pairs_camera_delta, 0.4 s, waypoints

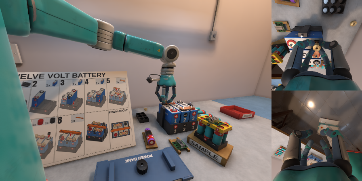R 457 41 -167, 0 97 24, -99 4 -15, 31, tips 0 -23 124, 22 0 123, 0 22 123, -22 0 123. L 146 49 453, 0 97 25, -86 -12 49, 20, tips 0 17 124, 17 0 124, 0 -16 123, -16 0 124. Base. Head 46 14. Camera 282, 0 -97 -25

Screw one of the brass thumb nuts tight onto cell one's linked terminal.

R: position x=+0 y=+0 z=+0 thumb thumb_x=+0 thumb_y=+0 thumb_z=+0 index index_x=+0 index_y=+0 index_z=+0 middle middle_x=+0 middle_y=+0 middle_z=+0 ring ring_x=+0 ring_y=+0 ring_z=+0 | L: position x=+1 y=+0 z=+0 rotation rx=+0.4 ry=+50.0 rz=+12.9 grip=-17 thumb thumb_x=+0 thumb_y=-10 thumb_z=-5 index index_x=-12 index_y=+0 index_z=-6 middle middle_x=+0 middle_y=+11 middle_z=-6 ring ring_x=+14 ring_y=+0 ring_z=-7 | base forward=+0 left=+0 turn_left=+0.0
